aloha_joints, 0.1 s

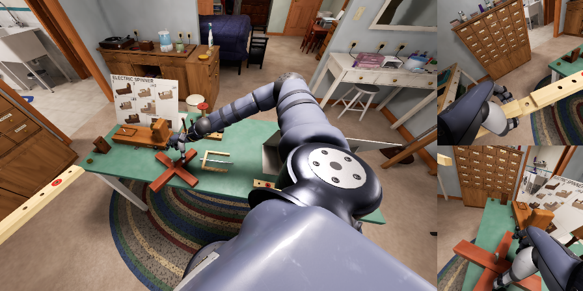R joints 85 58 -118 104 -131 16 -109, 539 -190 102, -3 41 -91, 98 20 7, 66, tips 17 -7 125, 15 104 124, 6 44 74, -10 40 66, -21 39 60. L joints 77 84 -76 129 56 -71 85, 479 341 267, 12 -23 -97, -87 -50 1, 29, tips 13 -23 124, 22 -67 125, 4 -67 125, -10 -43 56, -22 -42 51. Torso joints 747. Base. Head -44 50. Camera 106 -53 654, 46 -45 -77, -69 -72 0
[1.351, 1.461, -1.323, 2.255, 0.982, -1.244, 1.490, 0.30, 0.013, -0.023, 0.124, 0.022, -0.067, 0.125, 0.004, -0.067, 0.125, -0.010, -0.043, 0.056, -0.022, -0.042, 0.051, 1.492, 1.017, -2.053, 1.822, -2.290, 0.286, -1.904, 0.69, 0.017, -0.007, 0.125, 0.015, 0.104, 0.124, 0.006, 0.044, 0.074, -0.010, 0.040, 0.066, -0.021, 0.039, 0.060, 0.747, 0.000, 0.000, 0.000, -0.768, 0.873]

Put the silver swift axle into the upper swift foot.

[1.352, 1.463, -1.322, 2.255, 0.984, -1.243, 1.491, 0.15, 0.018, -0.066, 0.105, 0.020, -0.043, 0.116, 0.005, -0.047, 0.115, -0.010, -0.044, 0.055, -0.021, -0.042, 0.051, 1.492, 1.017, -2.053, 1.822, -2.290, 0.286, -1.904, 0.73, 0.015, -0.012, 0.123, 0.015, 0.105, 0.124, 0.006, 0.044, 0.074, -0.010, 0.040, 0.066, -0.021, 0.039, 0.059, 0.747, 0.000, 0.000, 0.000, -0.766, 0.873]
